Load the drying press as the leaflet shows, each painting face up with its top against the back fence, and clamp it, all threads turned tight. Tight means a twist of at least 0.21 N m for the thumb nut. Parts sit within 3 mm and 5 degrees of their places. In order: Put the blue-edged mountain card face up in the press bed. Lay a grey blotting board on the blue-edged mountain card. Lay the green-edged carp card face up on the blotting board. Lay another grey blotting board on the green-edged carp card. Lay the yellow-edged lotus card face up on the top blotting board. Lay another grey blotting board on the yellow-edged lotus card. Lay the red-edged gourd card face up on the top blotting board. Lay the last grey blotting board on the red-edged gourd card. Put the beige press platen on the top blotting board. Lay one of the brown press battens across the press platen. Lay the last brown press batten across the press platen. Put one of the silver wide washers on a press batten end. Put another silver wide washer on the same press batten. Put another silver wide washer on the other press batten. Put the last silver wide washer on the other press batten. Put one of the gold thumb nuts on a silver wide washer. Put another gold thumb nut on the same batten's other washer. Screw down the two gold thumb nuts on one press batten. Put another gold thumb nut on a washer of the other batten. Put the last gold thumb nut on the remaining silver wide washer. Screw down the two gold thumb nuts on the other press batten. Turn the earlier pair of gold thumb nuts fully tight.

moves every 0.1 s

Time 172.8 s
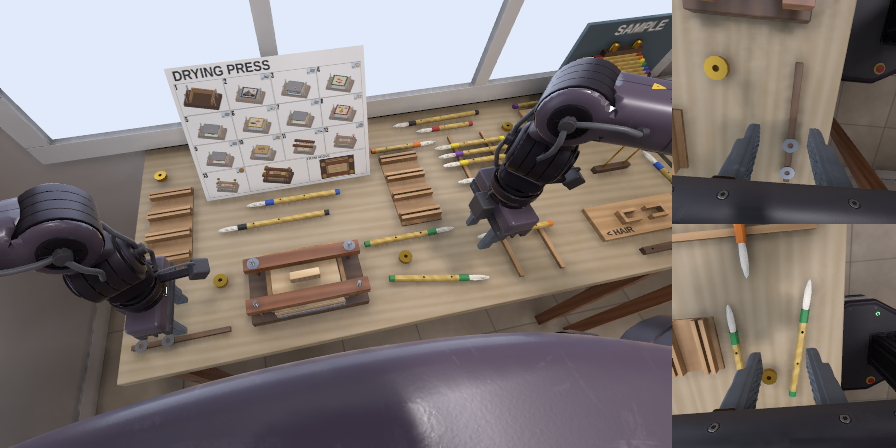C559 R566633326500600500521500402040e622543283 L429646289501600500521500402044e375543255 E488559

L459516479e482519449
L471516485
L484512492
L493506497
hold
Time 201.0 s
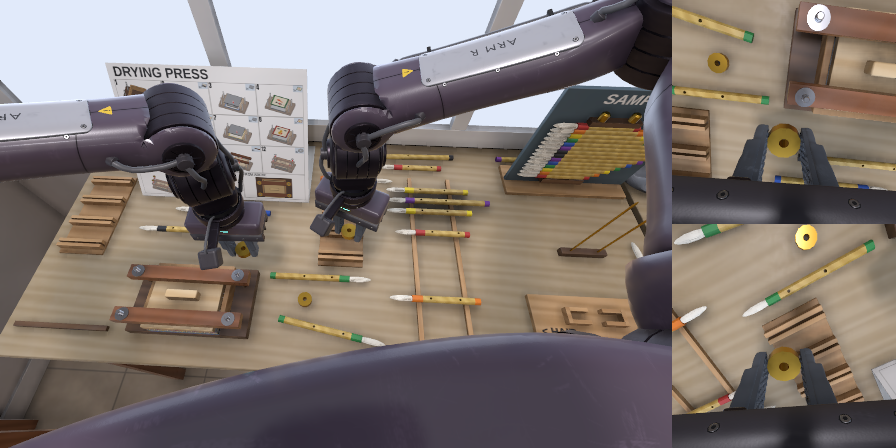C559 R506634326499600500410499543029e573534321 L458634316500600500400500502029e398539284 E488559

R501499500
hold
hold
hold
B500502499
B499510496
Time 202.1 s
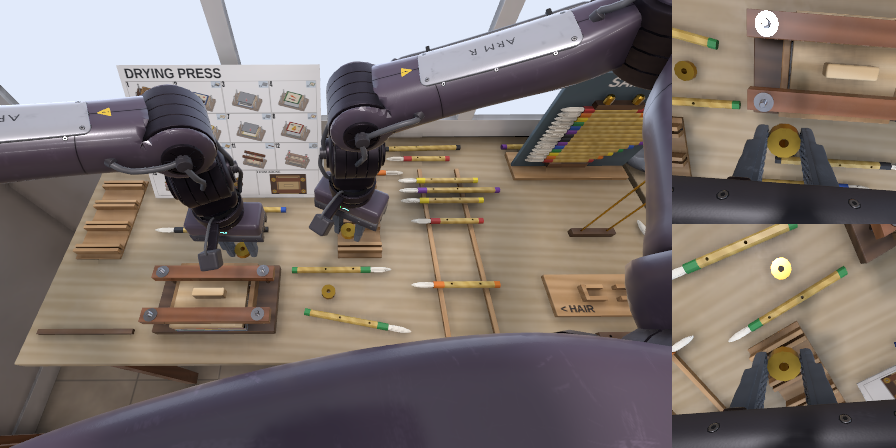C559 R506634327499600500410499543029e575534322 L458635316500600500400500501029e399539283 E488559

B497558475
B498561474
B498561473
B498560473
B497559474
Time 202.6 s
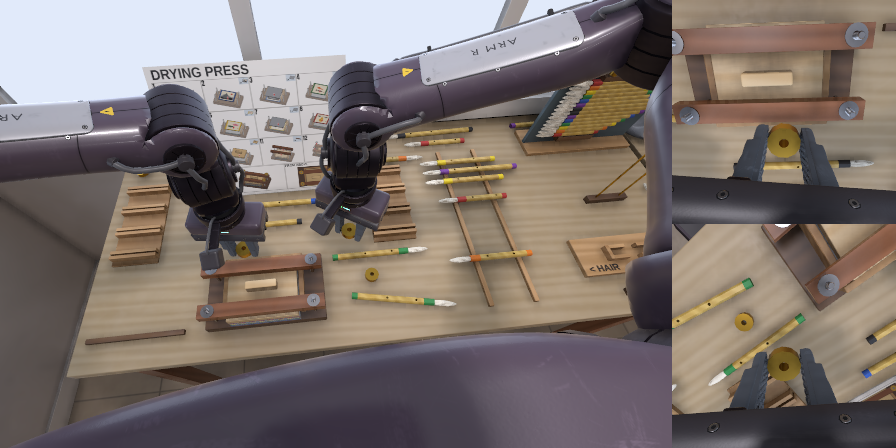C559 R506634327500600500410500543029e576534323 L458635317500600500400500501029e401539284 E488559

B497555476
B497549479
B498541482
B499533485
B499524489
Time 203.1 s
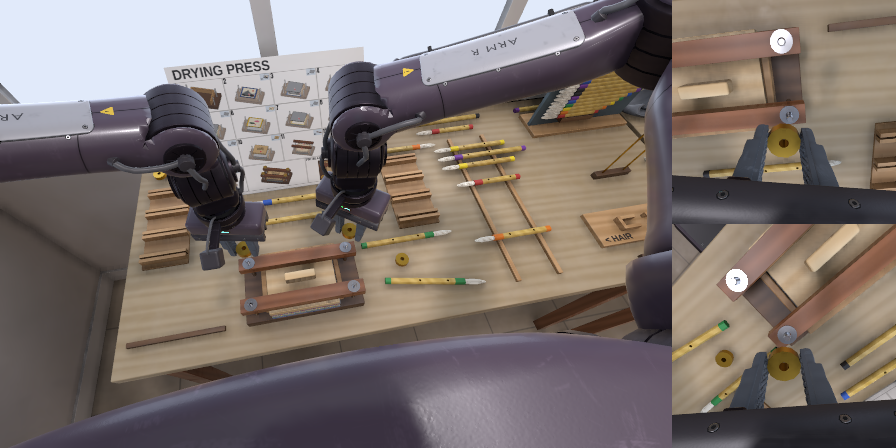C559 R507634327500600500410500543029e575534322 L459635317500600501400500501029e400539284 E488559

B499514494
hold
hold
hold
hold
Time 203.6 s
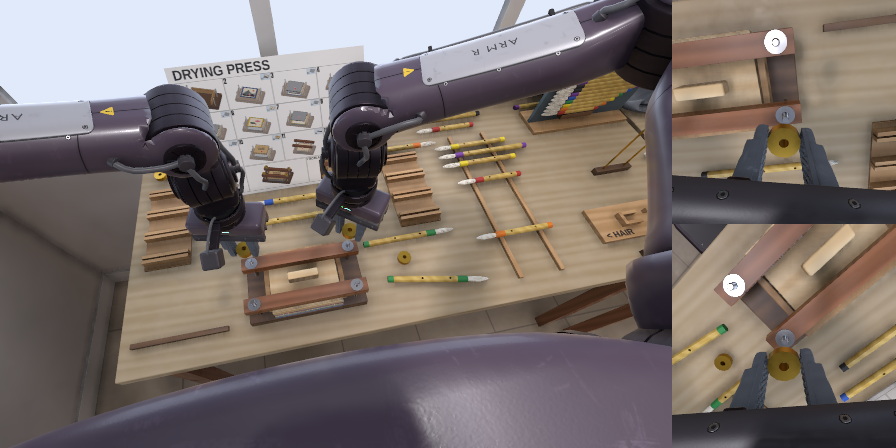C559 R506634327499600500410499543029e573534321 L458634316500600500400500501029e397539284 E488559

hold
R498501499 L498501499
R498504499 L498504499
R500512498 L499511499
R501518498 L500517499
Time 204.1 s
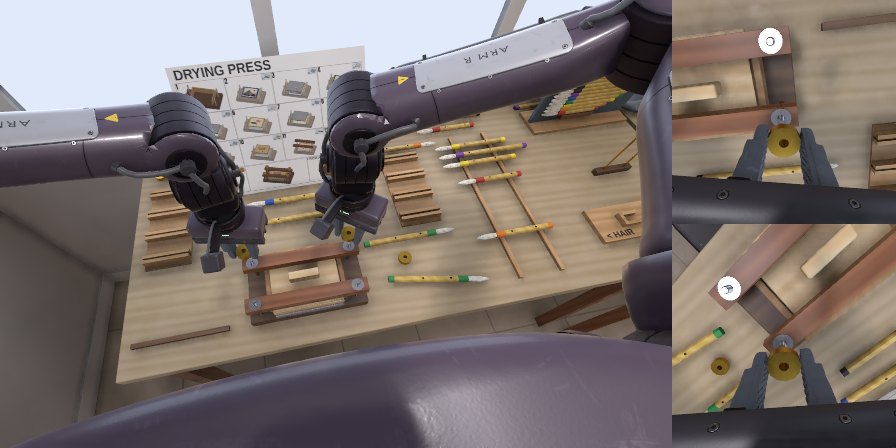C559 R506638326500600500410500543029e573536321 L458638317500600500400500501029e398541284 E488559

R500517499 L501517499
R500512499 L500513499
R500506499 L500507498
R500501499
hold
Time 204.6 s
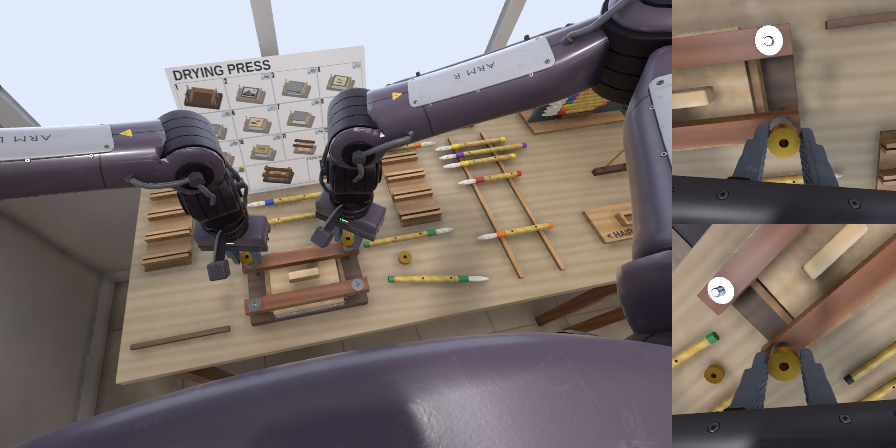C559 R506643327499600500410499543029e571539322 L458643316500600500400500501029e398544285 E488559

hold
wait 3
R501499499 L501499500
hold
L501499499
hold
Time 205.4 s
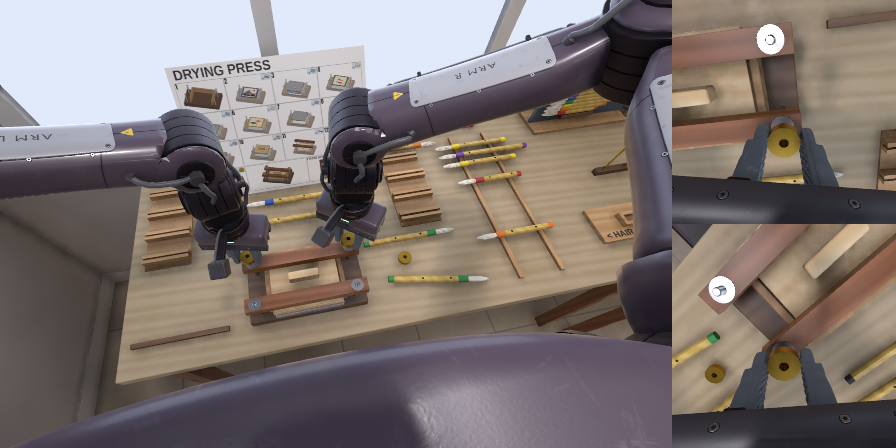C559 R506643327499600500410499543029e571539322 L458643317500600500400500501029e399544285 E488559

hold
R500501499 L501500498
R500503499 L501501498
R501506499 L501504499
R501507500 L500507499
R501505500 L500506499
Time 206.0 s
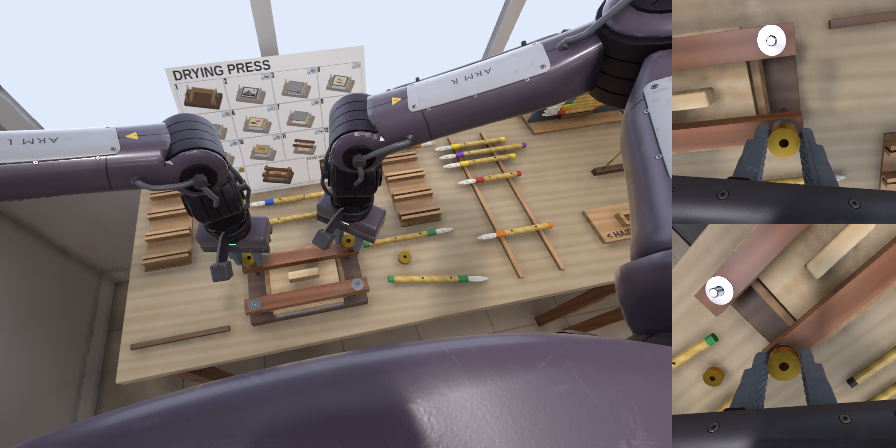C559 R506646327500600500410500543029e571540322 L458645316500600500400500501029e399546285 E488559

L500502499
hold
hold
R500500500500524500500 L500500499500524500500e503493502
R500500500501548500500 L500500499500547500500
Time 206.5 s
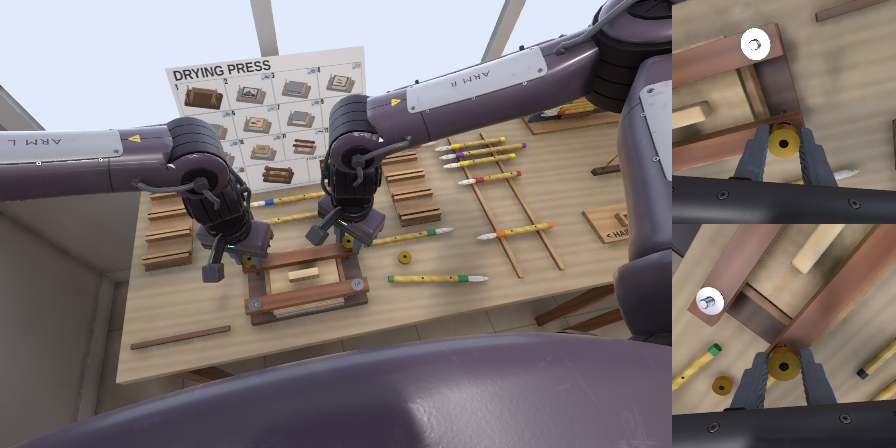C559 R506646327500600500424500565029e571542323 L458646317500600500403500526027e399545286 E488559

R500500500501555500500 L500500499500554500500
R500500500500555500500 L500500499500555500500e506488503
R500500499500556500500 L500500499500556500500
R500500499501556500500 L500500499500556500500e509488504
R500500499501556500500 L501500499500556500500
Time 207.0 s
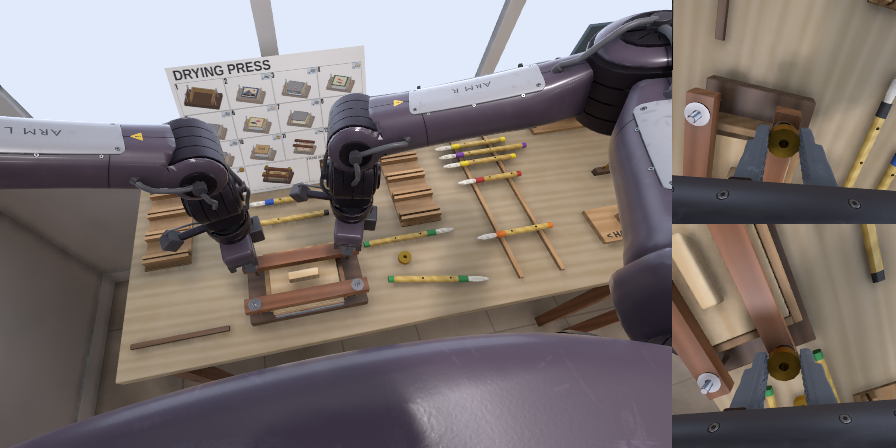C559 R506646327500600501520499598029e574549322 L458646317501600500476500597027e402538287 E488559

R500500499500555500500e500506500 L501500499500556500500e510486504
R500500499500555500500e497497501 L501500499500556500500
R500500499501556500500 L501500499500556500500
R500500499501556500500e498500500 L501500499500556500500e504498502
R500500499500556500500e497498501 L501500498500556500500
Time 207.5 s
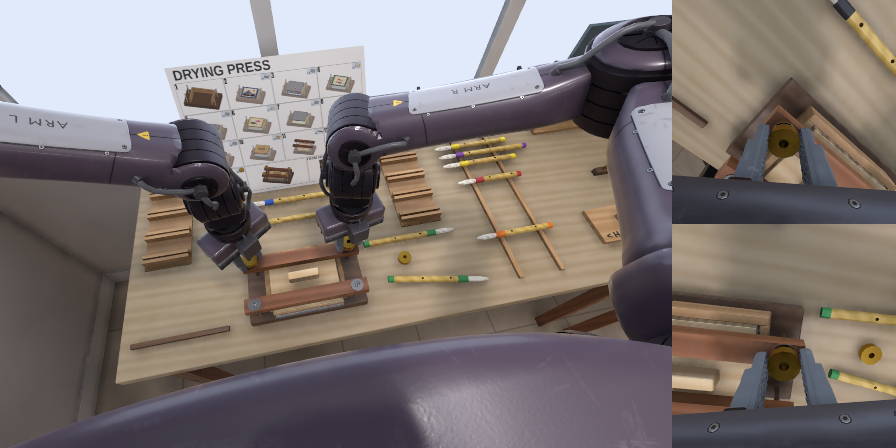C559 R506646327501600500596499530029e574549322 L458646317500600499574500567027e406531288 E488559

R500500499500555500500 L501500498500555499500e502501501
R500500499500555500500e500502500 L501500498500555500500
R500500499500556500500e498500500 L501500498500556500500e502503502
R500500499500556500500e498499501 L501500498500556500500e499505501
R500500499500556500500e498500500 L500500498500555500500e498504500
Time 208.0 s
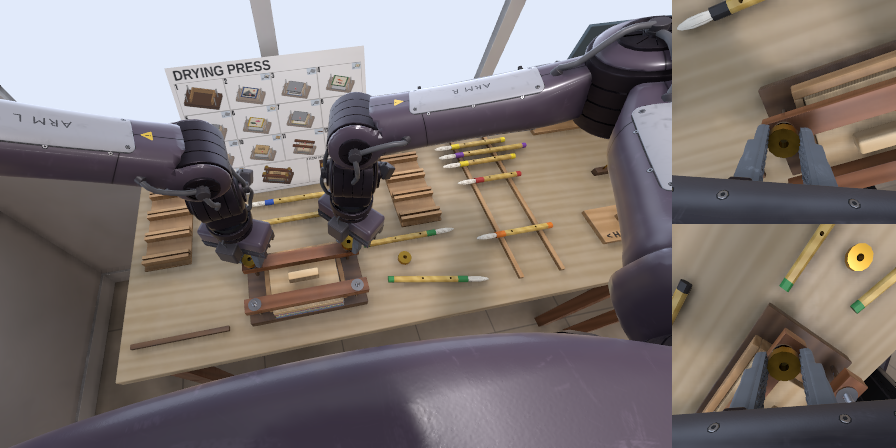C559 R506646327500600499572499430029e574550322 L458646317500600500595500468027e407531289 E488559

R500500499500556500500 L500500498500556500500
R500500499500556500500e499502500 L500500498500556500500e502501501
R500500499500555500500e498499501 L500500498500556500500e500506501
R500500499500555499500 L500500498499555500500e501502501
R500501499500552500510e498500501 L499501498499552500510e504500502
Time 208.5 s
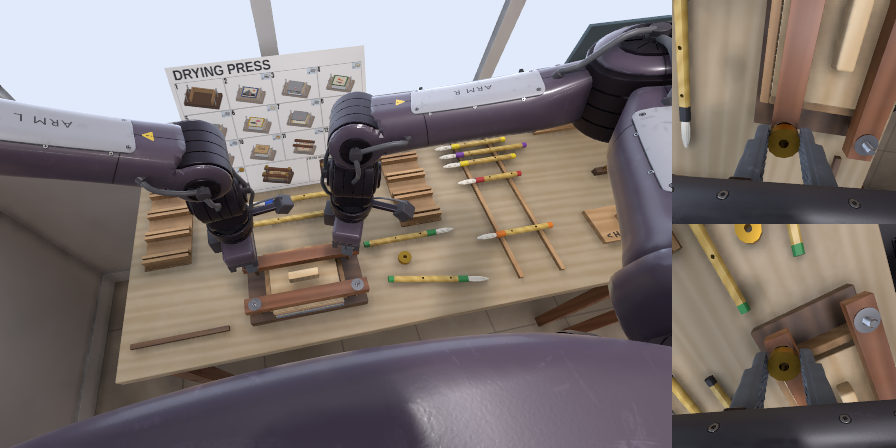C559 R506646327500600499474499403029e575551322 L459646317499600500518500402027e407530289 E488559

R500501499500532500508 L499501498500532500500
R500501499500511500500 L499501498500511500500
hold
hold
R500499499
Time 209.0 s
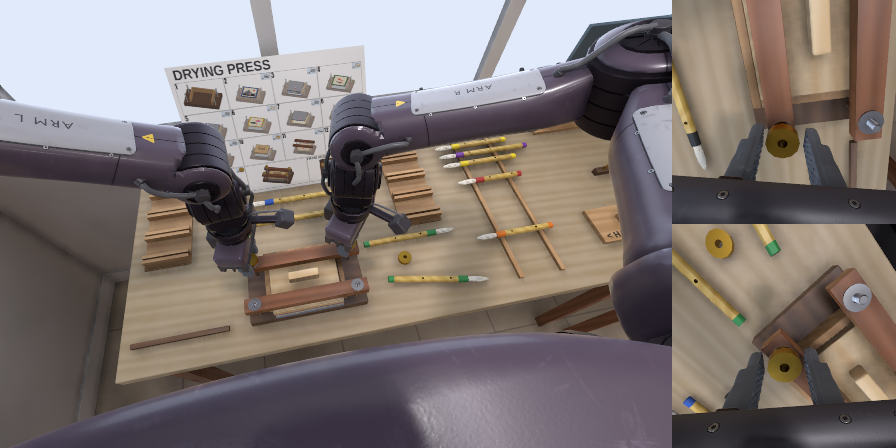C559 R506647327500600499457499410037e575550322 L458647316499600500499500400037e408530289 E488559

R500498499500496500500 L500498500500495500500
R500499499500476500500e495492502 L500498500500476500500
R500499499500454500500 L500499499500455500500
R500499499500444500500 L500500499500446500500
R500499499500443500500 L500500499500445500500
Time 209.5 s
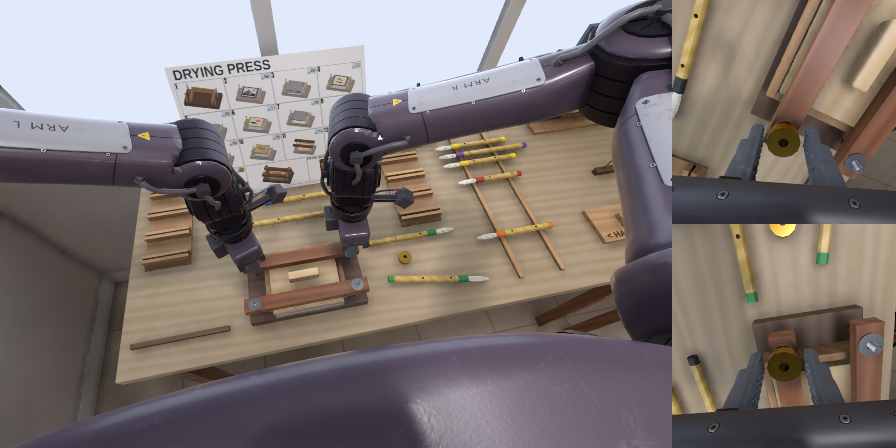C559 R506646327500600499525499403037e573546322 L459646317500600499562499422037e405535288 E488559

R500499499501443500500e492486501 L500499499501444500500
R500499499501443500500 L500499499501444500500
R500499499500443500500 L500499499500445500500e496512499
R501499499500443500500 L500499499500445500500
R501499499500443500500 L500499499500444500500
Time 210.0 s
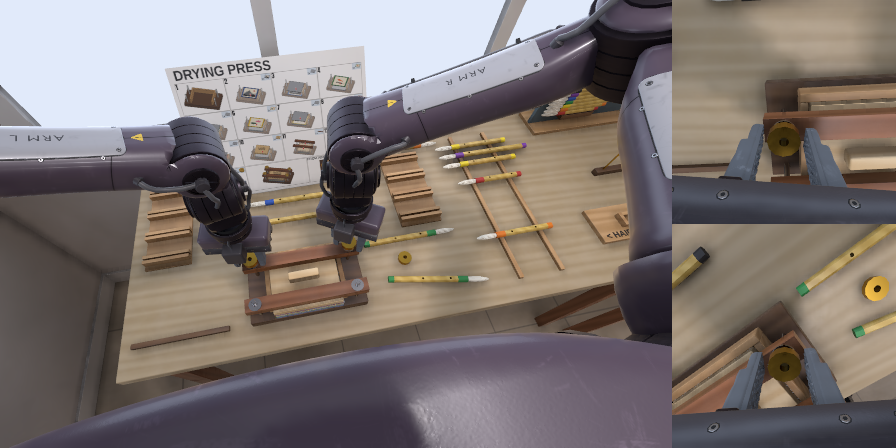C559 R506646327501600500598499478037e569539322 L458646317500600500599500517037e401542286 E488559

R500500498500444500500e492488500 L500500499500444500500
R499499499500443501500 L500499499500444500500
R500499499500443500500e491486499 L500499499500445500500
R501499499500443500500 L500500499500445501500e500509500
R501499500500443500500e495495499 L500499499500444500500
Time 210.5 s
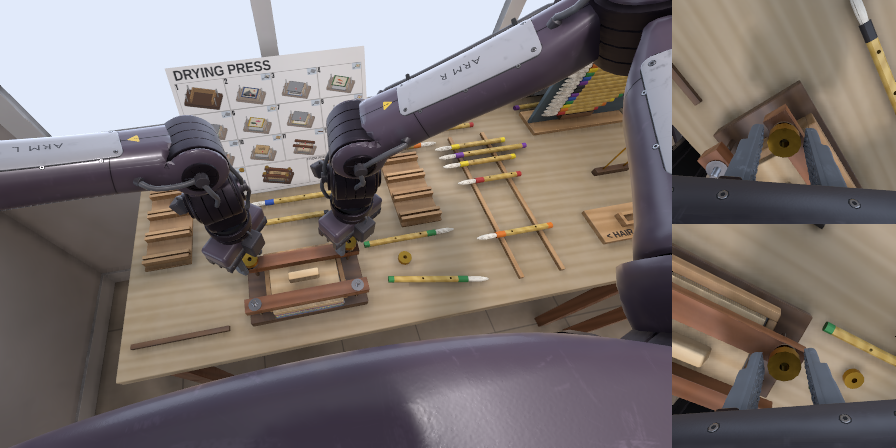C559 R507646327500600500564499577037e565531322 L458646317500600500532500595037e398549285 E488559

R501499499500443500500e500502500 L501499498500444500500e500502500
R500499499500443500500e500503501 L500499498500445500500e501499502
R500499499500443500500e501503501 L501499499500445500500e501502501
R501500499499443500500 L501500499500444500500e501499501
R500499499500443500500e499500500 L500499499500444500500
